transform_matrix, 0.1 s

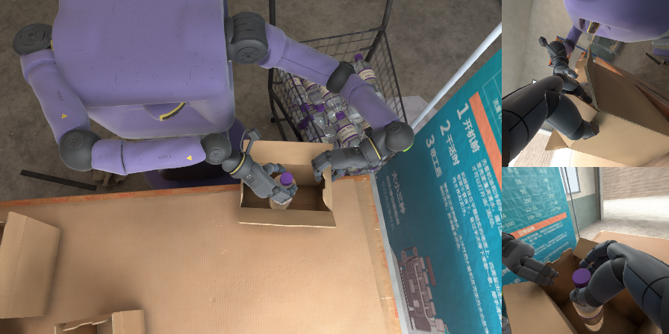R 454 326 225, -23 70 -67, 96 29 -3, 41, tips 17 11 106, 26 67 107, 7 67 107. L 433 436 183, 38 -39 -84, 7 92 -39, 32, tips 15 -13 106, 26 -61 106, 7 -61 106. Camera 727 214 1057, -35 3 -93, 8 100 1
right matrix: -0.172 0.957 -0.235 0.454 0.653 0.289 0.700 0.326 0.738 -0.033 -0.674 0.225; gripper: 0.041; thumb: 0.017 0.011 0.106; index: 0.026 0.067 0.107; middle: 0.007 0.067 0.107
left matrix: -0.921 0.074 0.384 0.433 -0.089 0.917 -0.389 0.436 -0.380 -0.392 -0.838 0.183; gripper: 0.032; thumb: 0.015 -0.013 0.106; index: 0.026 -0.061 0.106; middle: 0.007 -0.061 0.106

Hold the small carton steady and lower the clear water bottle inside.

right matrix: -0.171 0.957 -0.236 0.454 0.653 0.289 0.700 0.326 0.737 -0.034 -0.674 0.225; gripper: 0.047; thumb: 0.017 0.009 0.106; index: 0.026 0.072 0.107; middle: 0.007 0.072 0.107
left matrix: -0.924 0.071 0.375 0.434 -0.091 0.913 -0.398 0.435 -0.370 -0.402 -0.837 0.176; gripper: 0.017; thumb: 0.018 -0.023 0.105; index: 0.026 -0.056 0.106; middle: 0.007 -0.058 0.106
